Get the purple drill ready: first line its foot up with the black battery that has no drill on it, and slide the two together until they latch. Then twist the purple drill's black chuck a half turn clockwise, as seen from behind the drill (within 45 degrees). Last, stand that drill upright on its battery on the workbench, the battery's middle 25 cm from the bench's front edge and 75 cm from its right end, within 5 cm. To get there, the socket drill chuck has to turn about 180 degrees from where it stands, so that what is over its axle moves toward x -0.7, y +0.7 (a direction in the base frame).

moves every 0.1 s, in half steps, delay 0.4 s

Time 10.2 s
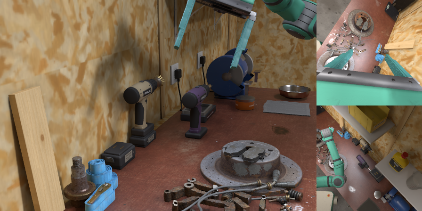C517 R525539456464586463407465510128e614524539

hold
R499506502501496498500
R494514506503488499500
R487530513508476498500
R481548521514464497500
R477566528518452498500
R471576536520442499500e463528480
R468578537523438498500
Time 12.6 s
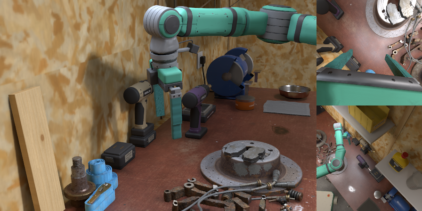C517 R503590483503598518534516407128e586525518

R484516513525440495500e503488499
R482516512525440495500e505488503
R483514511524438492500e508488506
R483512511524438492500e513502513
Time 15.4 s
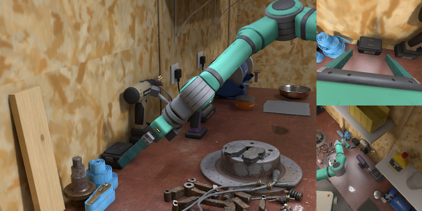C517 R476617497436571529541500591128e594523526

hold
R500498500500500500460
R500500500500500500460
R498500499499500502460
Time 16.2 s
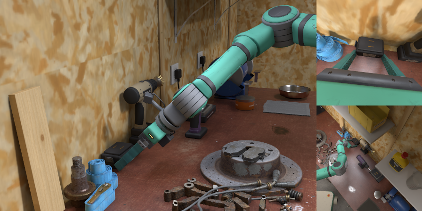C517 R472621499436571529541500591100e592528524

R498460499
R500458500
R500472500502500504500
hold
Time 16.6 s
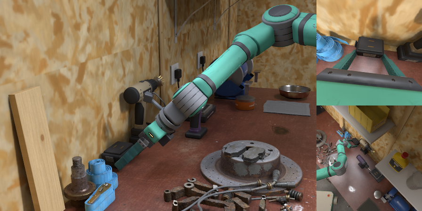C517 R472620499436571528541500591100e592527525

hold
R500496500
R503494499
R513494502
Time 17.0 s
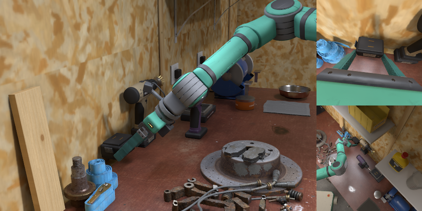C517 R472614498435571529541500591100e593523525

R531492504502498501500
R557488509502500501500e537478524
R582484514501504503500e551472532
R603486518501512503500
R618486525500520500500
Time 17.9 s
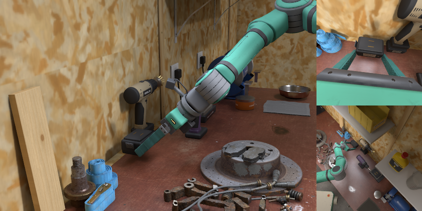C517 R494612502437570533546500589100e608516534

R616498560502532501500e559490523
R612502567500528500500e570490525
R605504573500520500500
R598504580502512501500
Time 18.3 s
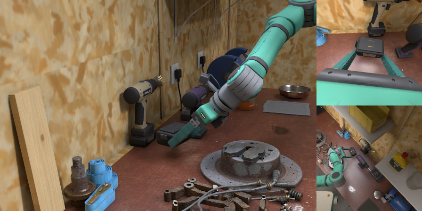C517 R518610509446571545564501577100e617514538

R591506587502502501500
R583506589503490499500
R573506589503478499500
R561504589503470499500
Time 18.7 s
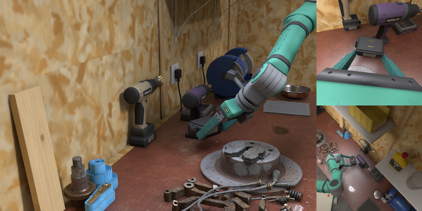C517 R545611526456571555579501561100e640511545

R552504585502462501500e651498485
R542502578502456501500e645520481
R533500573503454502500e600500475
R525498564503452502500e544468477
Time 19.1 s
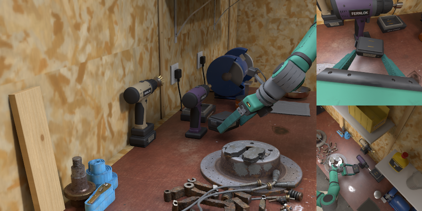C517 R560613543452571551573501568100e663507547

R521498559502452501500e502454482
R517496557502452501500
R512494554502448501500
R510494550503446502500e463506512
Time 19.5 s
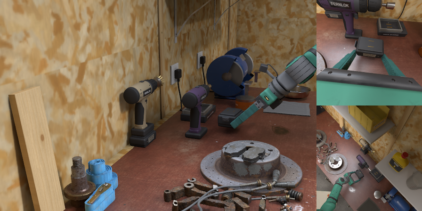C517 R570614560438571532547501588100e691505542

R509496547502444504500e477542523
R509496547501442503500e488578533
R509498547502440501500e486602536
R507500543502442501500e471618536
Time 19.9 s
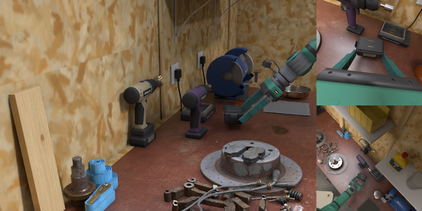C517 R575614574430571501502501600100e685497540

R504506537501446503500e447614532
R505510532501450503500e417598524
R501514524499456502500e405584516
R498518518499466502500
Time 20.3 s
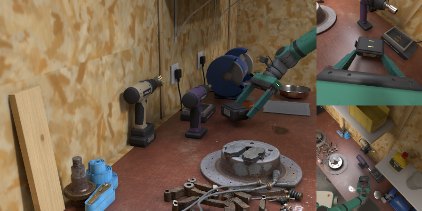C517 R578614584437571469456500590100e679517548

R496520509501478503500
R493516503501488503500
R493510500e479532498
R496506499e493528500
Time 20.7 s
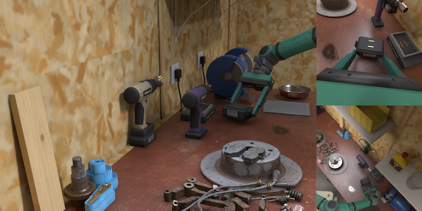C517 R580617590451571450429501570100e665532551

hold
hold
hold
hold
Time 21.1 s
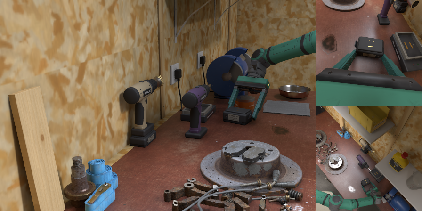C517 R579621592457572445421500561100e656541551

R500496500502500501500
hold
hold
hold
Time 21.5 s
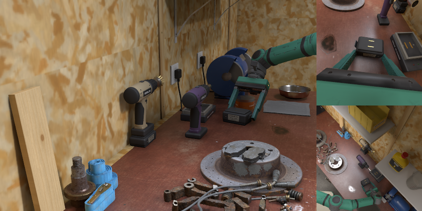C517 R579621592457571445421500562100e657542551

R500496500502500501500
hold
hold
hold
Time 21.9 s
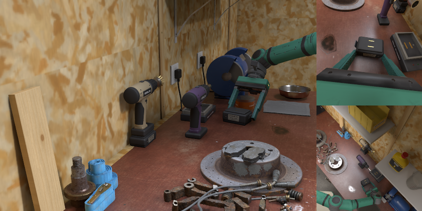C517 R579621592457572445421499562100e657541551

R500500500498500499528
hold
hold
hold
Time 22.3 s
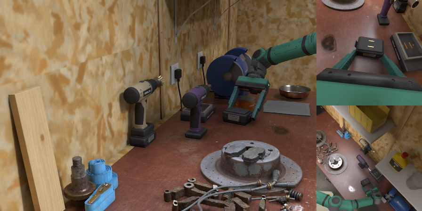C517 R579621592457572446421499562100e658541551

hold
R502500501499500502500
R502496504497500501500
R506482506496504502500
R507466507497510508500
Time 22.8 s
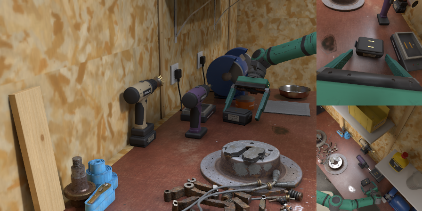C517 R579621592457572445421500562128e657541551

R506450502495520518500
R495440489494530527500
R483438472492538531500
R474440456490542534500e649480471
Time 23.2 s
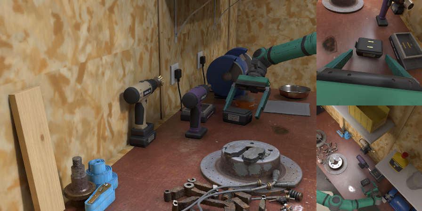C517 R580618593454570445423500563128e657542551

R466444446488546536500e643494463
R459450439485550533500
R451460434483552525500
R446468430482552517500
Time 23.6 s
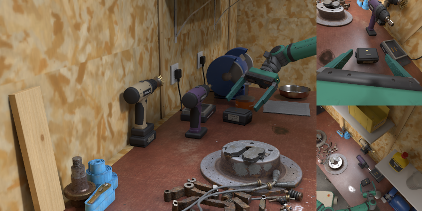C517 R577605588426553458445488583128e689534548

R440480424481550507482
R436492424479548496500
R432504426477546485478
R429514426478544476500e399402533
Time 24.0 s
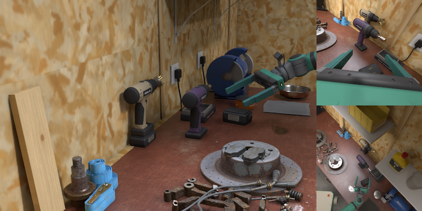C517 R567596574407534487483492598128e712537540

R429522434479542470500e361388532
R435526450482538466500e341390522
R449524468487528472500e359410507
R465518484493518481500e398442497
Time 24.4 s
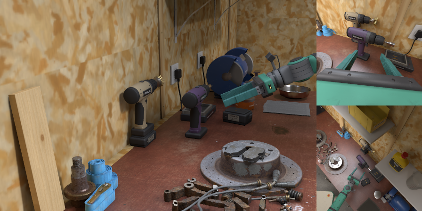C517 R552596557411544513518508598088e702524543

R482510495497510491500e443470496
R489504495e475488498
R495500497e491496499
Re496500499
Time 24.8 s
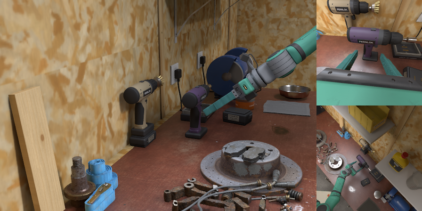C517 R541601549425561525540512591088e678508546

R498498499
hold
hold
hold
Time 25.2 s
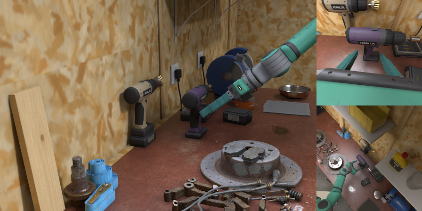C517 R539602549427563526543512589088e671504545

hold
R492506504498500499496
R481516507498500499476
R466530511
R454540515e458548516
R451538516
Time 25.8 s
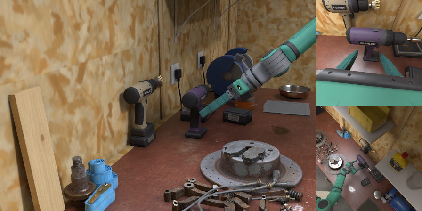C517 R539602548427563526543512589088e670504545

R460532514
R474522509
R489512505
R496504502
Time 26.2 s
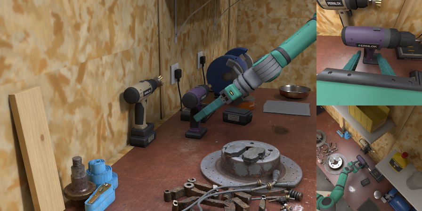C517 R532608551428564526543513589064e663510547

hold
hold
R500498500500500500460
R500498500500500500460
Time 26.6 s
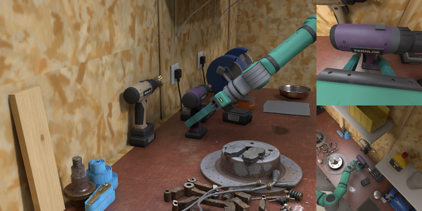C517 R525613553428564526543513589064e657515549

R500500500500500500460
R500500500500500500462
hold
R500500500500500500500
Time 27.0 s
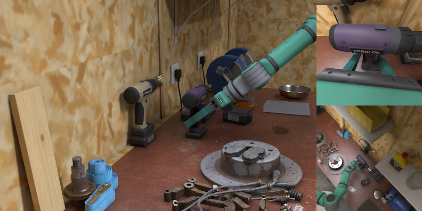C517 R525613553428564526543513589038e657515549

R500492500
R500478500
R500464500
R501458498
R501462498
hold
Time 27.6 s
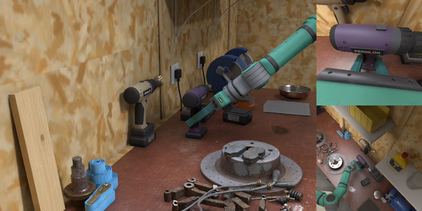C517 R525612553428564526543513589038e657514548

hold
hold
hold
R503494499503500499500
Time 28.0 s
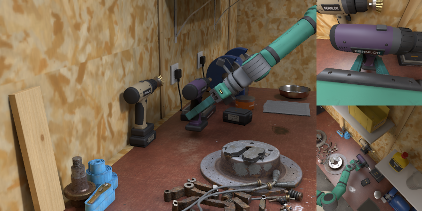C517 R525606553428564526543513589038e657508547

R503492502
R509490508503506499500
R518486519502516501500
R530478534502530501500e518508502
R540470548500540500500e520518506
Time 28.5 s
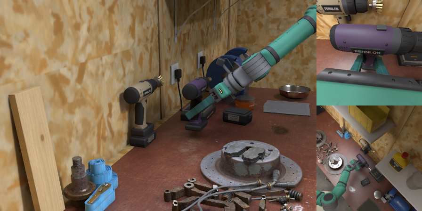C517 R525606553428564526543512589038e657507546

R549468557501550498500
R554468560501558498500
R551468558503562499500
R550468555504562498500e466510501
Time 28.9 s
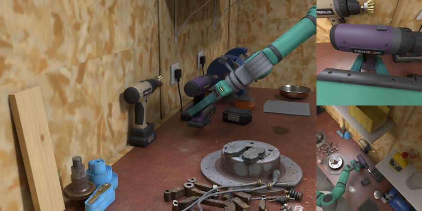C517 R530603559433564538558513581038e661509547

R549472552502562497500e463526504
R551476550501562498500e454516501
R549476549502562497500e446504495
R550478548502562497500e442502493
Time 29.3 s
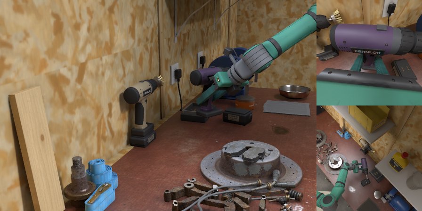C517 R541597572455563563587514548038e658510547

R551484546501562498500e444506494
R553488547501562498500e448512495
R554500545501560496500e446510491
R551512539501556496500e448514492
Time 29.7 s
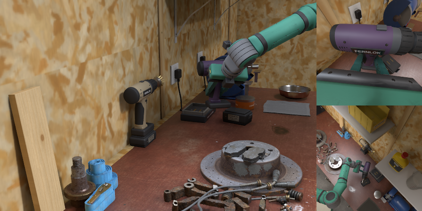C517 R553592584490564576599513503038e648513547

R541520529501544498500e457526496
R527524520501532498500e471528497
R515518510501518498500e479520498
R506510502501508498500e488510499
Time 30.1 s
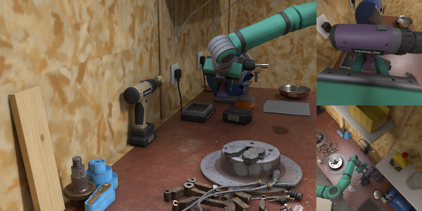C517 R565593594525564572590513458038e637517546

Re494502498
hold
R498494499498500499500
hold
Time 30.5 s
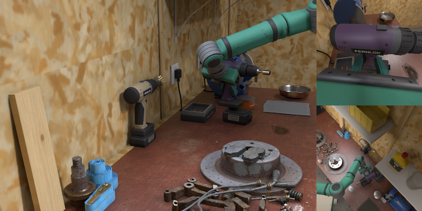C517 R570598598540564566579513440038e633522546

R501496498
R502498497499500497500
R505502496
R508502491
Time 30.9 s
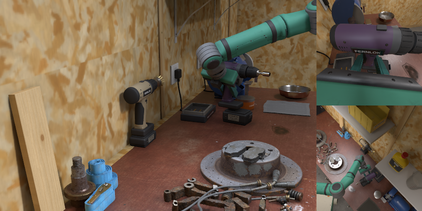C517 R570598598540564566578513439038e633522546

R512502489
R514500486498500499500
R516498487
R516494487
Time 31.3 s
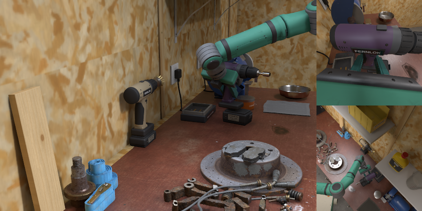C517 R571599597541564566578512439038e634523546

R513496487
R509496489
R507496493
hold
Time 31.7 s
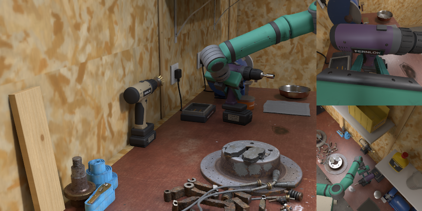C517 R574600595540564565579512439038e636522547

R501494498
R501488498
R500482500
R498478499
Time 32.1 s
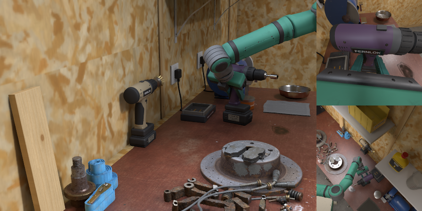C517 R576600593541564565579512439038e638522547

R499478497499500497500
hold
R501488498
hold
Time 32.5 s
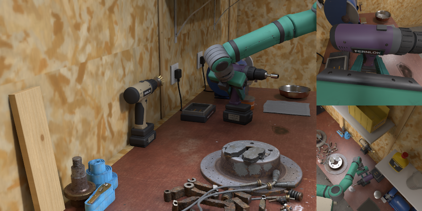C517 R576599593540564565578512439038e639521547

hold
hold
R500496500
R500500500
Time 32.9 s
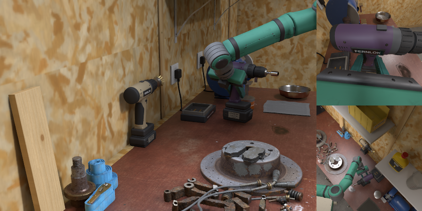C517 R576598593540564565579512439038e639520547

R499502497e497498498
R498504496e496498499
R498502496e496500499
Re498500499
